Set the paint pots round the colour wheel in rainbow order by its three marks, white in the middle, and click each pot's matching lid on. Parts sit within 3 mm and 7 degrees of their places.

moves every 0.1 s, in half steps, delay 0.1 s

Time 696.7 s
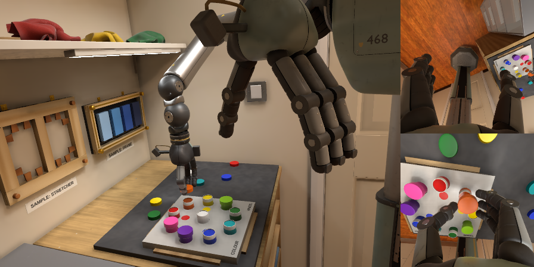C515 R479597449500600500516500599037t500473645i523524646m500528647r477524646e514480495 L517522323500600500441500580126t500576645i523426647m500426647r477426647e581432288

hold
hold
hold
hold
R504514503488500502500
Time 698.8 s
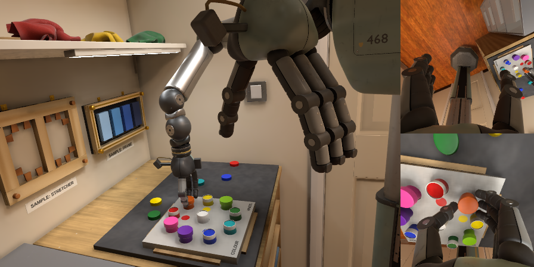C515 R479606448500600500516500599037t500473645i523524646m500528647r477524646e512485494 L517522323500600500441500580126t500576645i523426647m500426647r477426647e581432288

R503496501i500501500r500501500
Rt500499500i500502500m500501500r500502500
Rt500499500m500501500
Rt500497500i500504500m500503500r500504500
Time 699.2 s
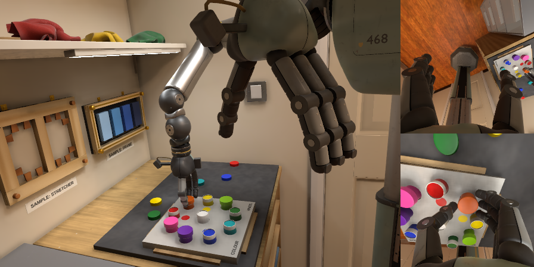C515 R479606448500600500516500599040t500472645i523525646m500530647r477525646e513485494 L517522323500600500441500580126t500576645i523426647m500426647r477426647e581432288

R504492498t500493500i500508500m500506500r500508500
R502486499t500490500i500511500m500509499r500511500
R490478499t500488500i500513500m500510499r500513500
R477474496
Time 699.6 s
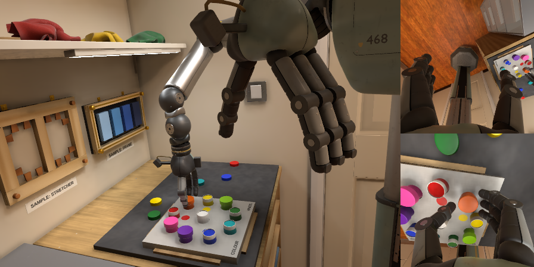C515 R479604448500600500516500599053t500465645i523533646m500536647r477533646e513484494 L517522323500600500441500580126t500576645i523426647m500426647r477426647e581432288

R451480495
R431492494i500503500m500501500
R418502492500502500500t500498500
R416512491e465548457
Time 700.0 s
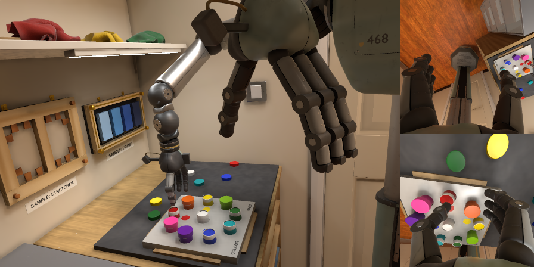C515 R466602447500600500516500599065t500458645i523541646m500541646r477540646e509490490 L517522323500600500440500580126t500576645i523426647m500426647r477426647e581432288

R427520492e466546455
R449524494e475536461
R474524498
R490516499501502502500
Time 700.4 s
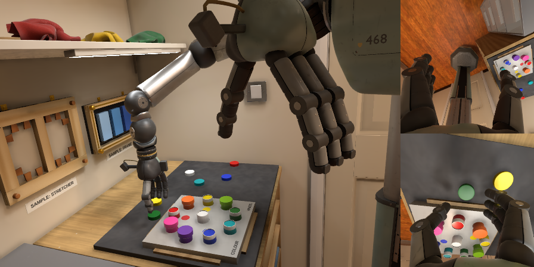C515 R451607446501600499517500599066t500457645i523541646m500541646r477541646e504497482 L516522323500600500441500580126t500576645i523426647m500426647r477426647e581432288

R500508500
hold
hold
hold
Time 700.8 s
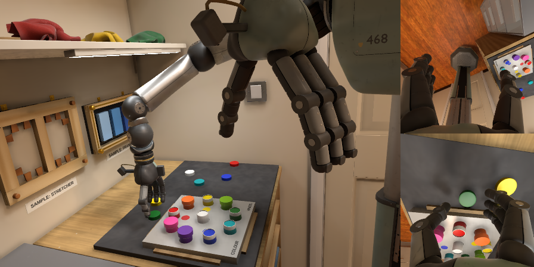C515 R451609446500600500517500598066t500457645i523541646m500541646r477541646e503498482 L517522323500600500441500580126t500576645i523426647m500426647r477426647e581432288

R504512500t500504500i500496500m500496500r500496500
R507528501t500507500i500493500m500493500r500493500
R507532501t500510500i500490500m500490500r500490500
R504524500t500512500i500489500m500489500r500489500
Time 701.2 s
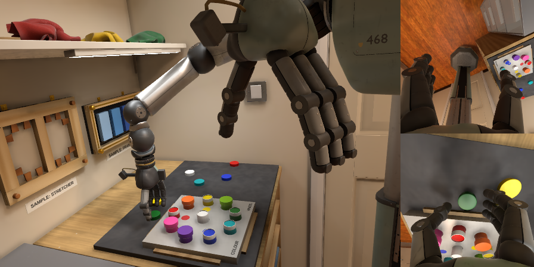C515 R451614446500600500517500598055t500462645i523535646m500536646r477535646e503501480 L517522323500600500441500580126t500576645i523426647m500426647r477426647e581432288

R503516501t500501500i500499500m500499500r500500501
R502508499t500505499i500498500m500498500r500498500
R504506498t500509498i500495500m500495500r500495500
Rt500514497i500492499m500492499r500492499
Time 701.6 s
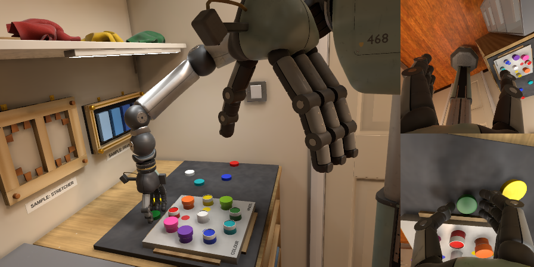C515 R451616446500600500518500598043t500469644i523531646m500531646r477530646e503502479 L517522323500600500441500580126t500576645i523426647m500426647r477426647e581432288

Rt500512497
Rt500510498i500493499m500492499r500493499
R503504496t500509498m500491499
R503502496t500507499i500496500r500496500
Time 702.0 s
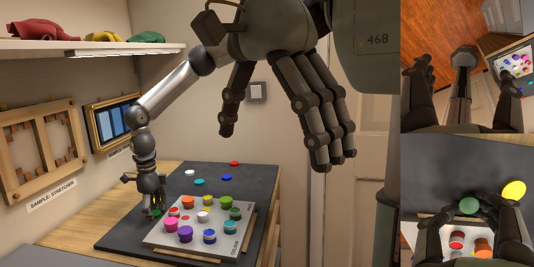C515 R451616446500600501518499598036t500476643i523523645m500530646r477522645e503502479 L517522323500600500441500580126t500576645i523426647m500426647r477426647e581432288

R504496498
R504488498t500505499i500499500r500499500
R504474500t500503499m500490499
R508458498t500501500i500502501m500492499r500501500
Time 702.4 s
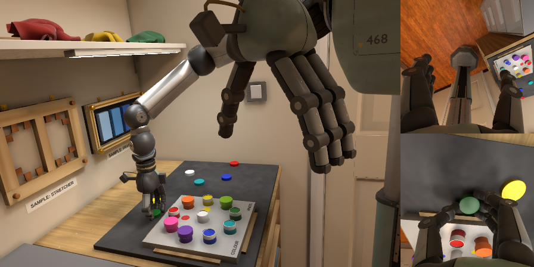C515 R451614446500600500517500598036t500476644i523521645m500530647r477521645e503501481 L516522323500600500441500580126t500576645i523426647m500426647r477426647e581432288

R526442493500506500500t500500501r500502501
R548438488500514500500t500500501i500503501m500494500
R567448482500524500500r500502501
R583462477500530500500t500501499r500502500
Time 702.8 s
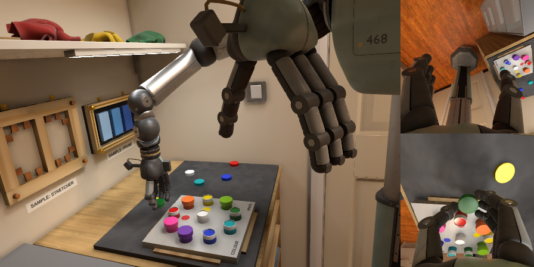C515 R460602443500600500528500596037t500473645i523523646m500528647r477522646e507492487 L517522323500600500441500580126t500576645i523426647m500426647r477426647e581432288

R590476474500532500500t500501499i500502500m500496499
R595484473499532498500
R592488473499532498500t500501500m500497499
R592488473499532498500t500503499i500499500m500497499
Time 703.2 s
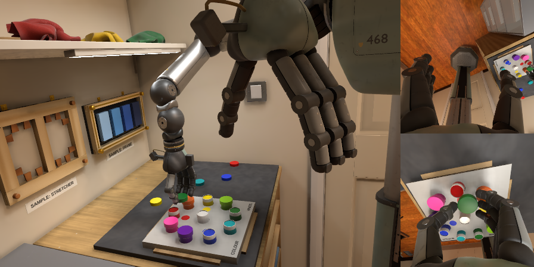C515 R480598437500600500550500587038t500472645i523525646m500528647r477524646e511486492 L517522323500600500441500580126t500576645i523426647m500426647r477426647e581432288

R595488473500534500500t500505499m500496499r500499500
R593490474502534499500t500506499i500498500
R590490474499532498500
R589492475499530498500t500504499m500495499
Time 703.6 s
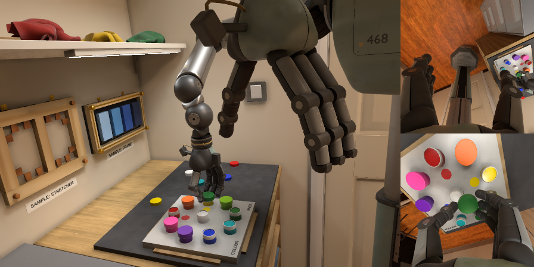C515 R500596431500600500570500571037t500474645i523523646m500528647r477523646e512485493 L517522323500600500441500580126t500576645i523426647m500426647r477426647e581432288

R582498478500526500500t500503499
R565506481500518500500t500501500i500501500m500495499r500501500
R543512488502510499500m500496499
R521514493t500501500i500502500
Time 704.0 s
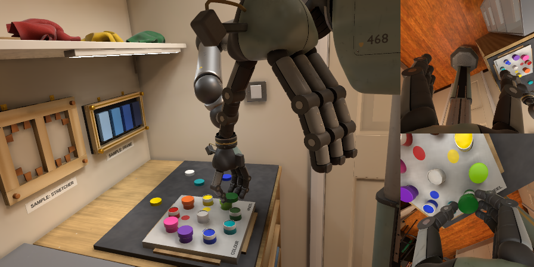C515 R514597427500600500580500560037t500473645i523523646m500528647r477523646e511489492 L517522323500600500441500580126t500576645i523426647m500426647r477426647e581432288

R508508498
hold
hold
Rt500503499i500499500
hold
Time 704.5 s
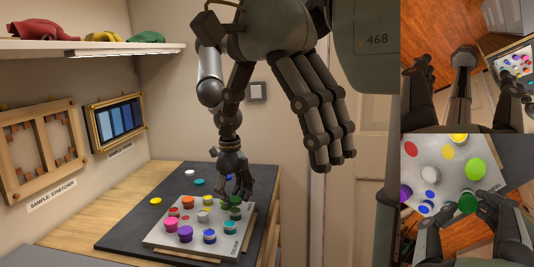C515 R514598427500600500580500560037t500473645i523524646m500528647r477524646e511490491 L517522323500600500441500580126t500576645i523426647m500426647r477426647e581432288

hold
R497514495509500491500
R493530490517500482500
R493528490519500481500
R496520493516500484500r500499500
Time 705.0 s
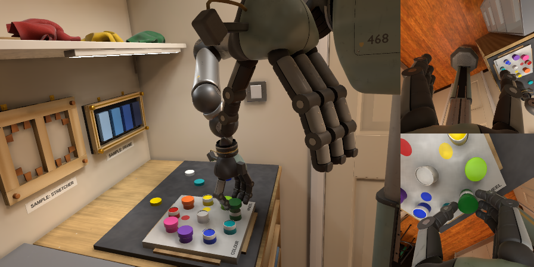C515 R513602426509599508579488560037t500473645i523524646m500528647r477524646e506500484 L517522323500600500441500580126t500576645i523426647m500426647r477426647e581432288

R504510500
R513502507
R514502508493500508500
R510506506484500516500
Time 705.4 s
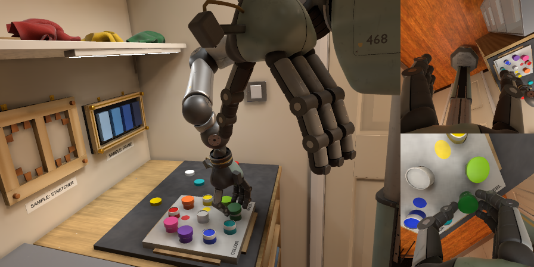C515 R514605426514598513578481559037t500473645i523524646m500528647r477523646e506502483 L517522323500600500441500580126t500576645i523426647m500426647r477426647e581432288

R505506502481500519500
R502506499483500518500
R502502499490500510500
R502500499496500505500
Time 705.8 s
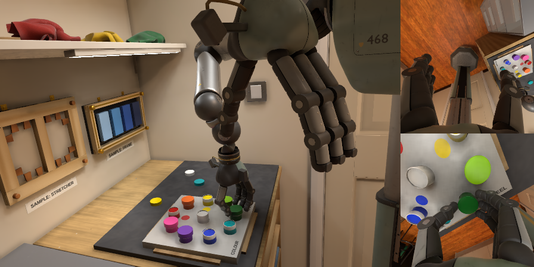C515 R514607427501600501580499560037t500473645i523524646m500528647r477523646e510495490 L517522323500600500441500580126t500576645i523426647m500426647r477426647e581432288

hold
hold
Rt500502500m500497500
R504496500t500501500m500499500
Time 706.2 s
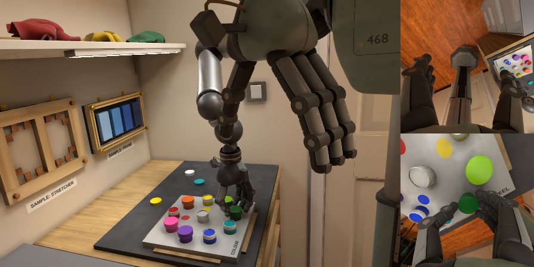C515 R514607427500600500580500560037t500473645i523524646m500529647r477523646e510495490 L517522323500600500440500580126t500576645i523426647m500426647r477426647e581432288

Rt500499500m500501500
Ri500501500r500501500
R502498499t500499500i500502500m500501500r500502500
R502496499t500498500m500501500
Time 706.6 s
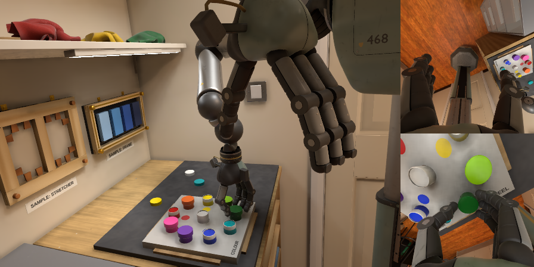C515 R514606427500600500580500560040t500472645i523524646m500530647r477524646e510495490 L517522323500600500441500580126t500576645i523426647m500426647r477426647e581432288

R502492499t500497500i500504500m500503500r500504500
R501488502t500493500i500508500m500506500r500509500
R499480510t500490500i500511500m500509500r500512500
R496476523500502500500t500488500i500512500m500511500r500513500
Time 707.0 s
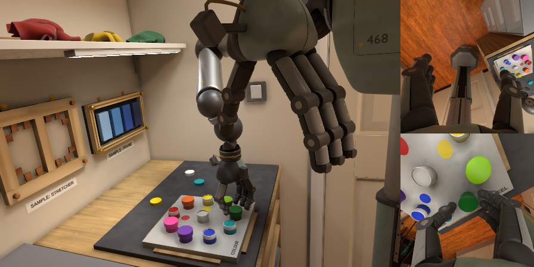C515 R514604428500600500580500560050t500467645i523532646m500535647r477532646e511492491 L517522323500600500441500580126t500576645i523426647m500426647r477426647e581432288

R489480542500508500500t500490500i500510500r500510500
R481488561500514500500m500504499
R475494575500524500500m500500499
R472496579500532500500m500499500
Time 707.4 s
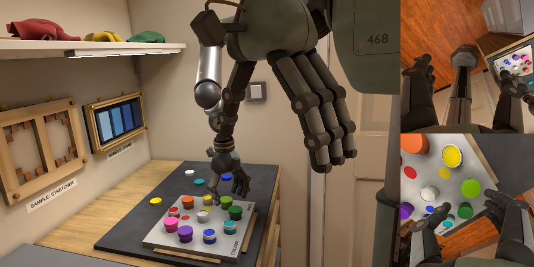C515 R509601440500600500586500551066t500458645i523541646m500542646r477541646e515479496 L517522323500600500441500580126t500576645i523426647m500426647r477426647e581432288

R471500582500534500500
R471502582500534500500e527454517
R472504579500534500500
R471504582500536500500
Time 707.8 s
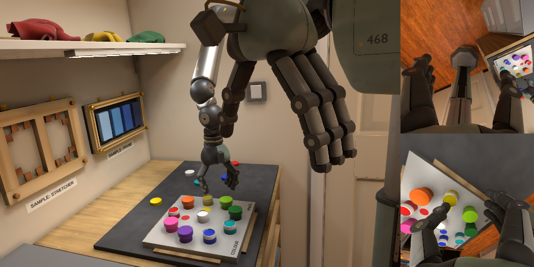C515 R502602458500600500596500527066t500457645i523541646m500542647r477541646e521469500 L517522323500600500441500580126t500576645i523426647m500426647r477426647e581432288

R474504582500534500500
R471502582501534502500
R471502582501534502500
R472502579500534500500
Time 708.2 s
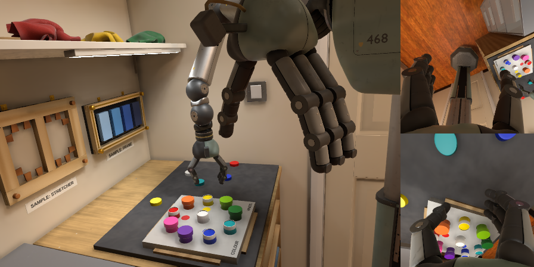C515 R496603476500600500600500501066t500457645i523541646m500541647r477541646e523464500 L517522323500600500441500580126t500576645i523426647m500426647r477426647e581432288

R471504582500534500500
R473504581500534500500
R471504582501534502500
R472504579500534500500
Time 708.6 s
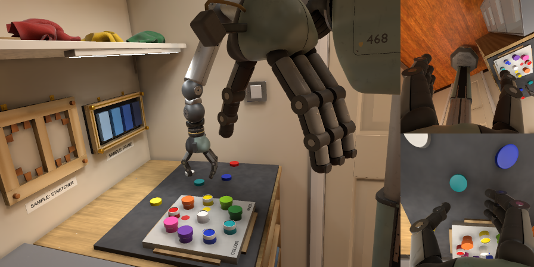C515 R489604494500600500597500475066t500457645i523541646m500541647r477541646e524464501 L517522323500600500441500580126t500576645i523426647m500426647r477426647e581432288

R472502579500534500500
R475502580501534502500
R472504579501534502500
R475504575502532499500
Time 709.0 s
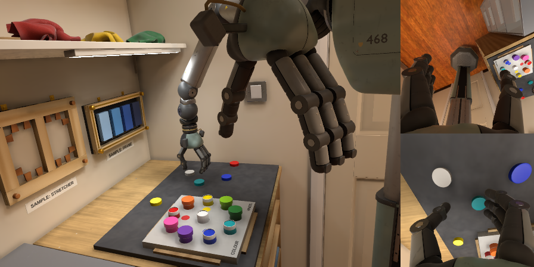C515 R482605513500600500586500450066t500457645i523541646m500541647r477541646e523468500 L517522323500600500441500580126t500576645i523426647m500426647r477426647e581432288

R477506563502526499500
R483508552501518502500
R490510533501510502500
R497510515
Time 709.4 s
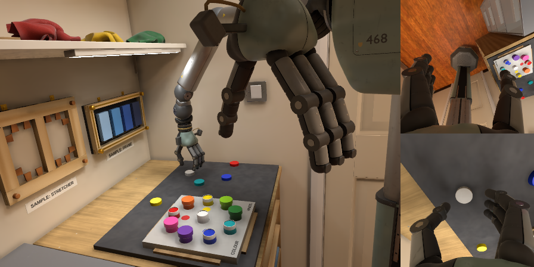C515 R478608524500600500578500438066t500457645i523541646m500541647r477541646e520473500 L517522323500600500441500580126t500576645i523426647m500426647r477426647e581432288

R501504506
hold
hold
hold
R504514498t500504500i500496500m500497500r500496500
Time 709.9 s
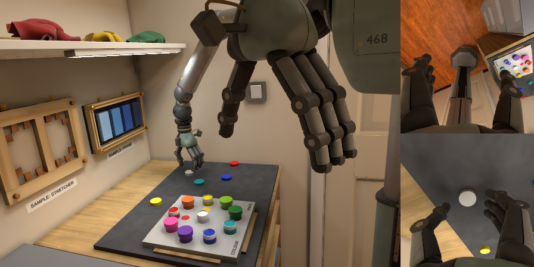C515 R478608525500600500578500438066t500457645i523541646m500541647r477541646e520475499 L517522323500600500441500580126t500576645i523426647m500426647r477426647e581432288

R504528498t500507500i500493500m500493500r500493500
R504530498t500510500i500490500m500490500r500490500
R502522499t500512500i500489500m500489500r500489500
R504516500t500502500i500499500m500499500r500499500
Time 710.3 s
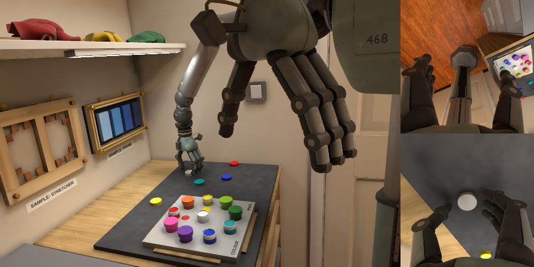C515 R478614525500600500578500438052t500464645i523534646m500534647r477534646e518480498 L517522323500600500441500580126t500576645i523426647m500426647r477426647e581432288

R504510500t500505499i500498500m500498499r500498500
Rt500509498i500495499m500495499r500495499
Rt500514497i500492499m500492499r500492499
hold
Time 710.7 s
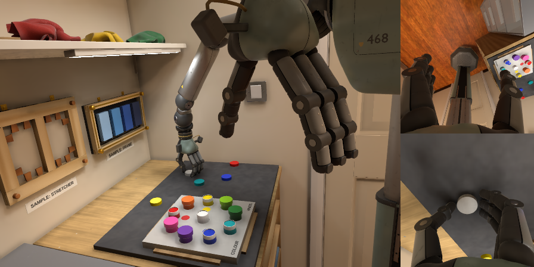C515 R478615524500600500578500438040t500471644i523529646m500529646r477529646e518481498 L517522323500600500440500580126t500576645i523426647m500426647r477426647e581432288

Rt500510498i500494499m500492499r500494499
Ri500495500m500490499r500495500
R502500499t500505499i500497500m500491499r500497500
R502494499
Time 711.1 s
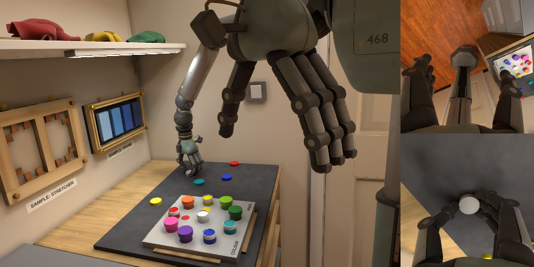C515 R478616525500600500578500438036t500476643i523522645m500530646r477522645e518481498 L517522323500600500441500580126t500576645i523426647m500426647r477426647e581432288

R504486498t500502500i500500501m500492500r500501501
R504474491t500500501i500502501m500494500r500502501
R506466478
R510464456500508500500i500502500r500502500
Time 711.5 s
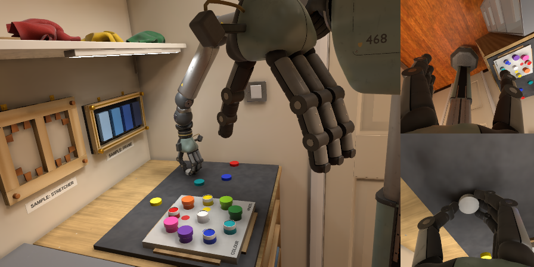C515 R478612523500600500578500438037t500474645i523522646m500529647r477523646e519476499 L516522323500600500441500580126t500576645i523426647m500426647r477426647e581432288

R511466432500516500500t500501500i500502500e520472512
R512472418500524500500m500496499e519476510
R514478413500530500500t500501499r500501500
R516482412500534500500i500501500m500497499
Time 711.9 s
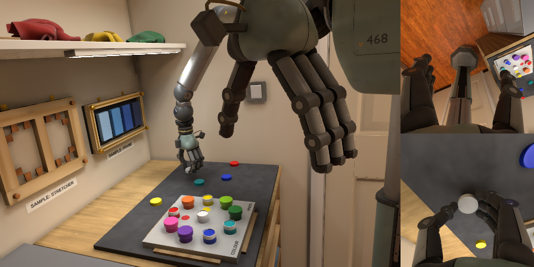C515 R480606508500600500568501427037t500473645i523524646m500528647r477524646e523469501 L517522323500600500441500580126t500576645i523426647m500426647r477426647e581432288

R514484413500534500500
R513486411499534498500t500503499i500499500m500496499
R515486410499534498500t500506499i500498500m500495499r500498500
R514486408500534500500t500507499m500494499
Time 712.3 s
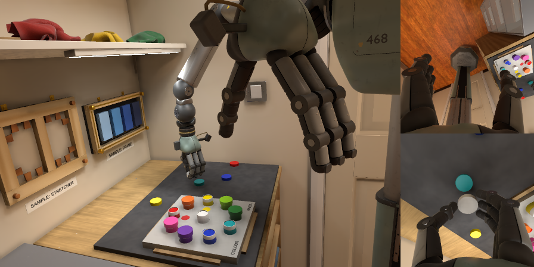C515 R483603488500600500547500412037t500473645i523524646m500528647r477524646e524468501 L517522323500600500440500580126t500576645i523426647m500426647r477426647e581432288

R514486413500534500500
R515486410500536500500t500505499i500499500
R515486410500536500500t500503499m500494499
R516486412500534500500t500502500i500501500m500495499r500501500
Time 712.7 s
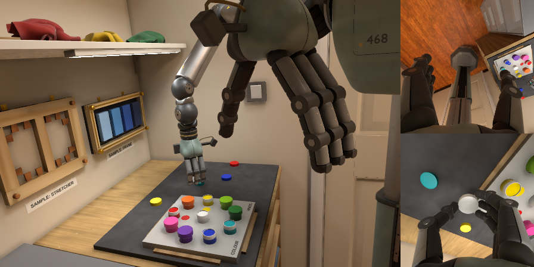C515 R485600469500600501522501402036t500474645i523523646m500529647r477523646e522471500 L517522323500600500441500580126t500576645i523426647m500426647r477426647e581432288

R515484410500534500500t500501500
R515486410499534498500t500501500
R515486410499534498500i500501500m500496499r500501500
R515486410500534500500t500501499
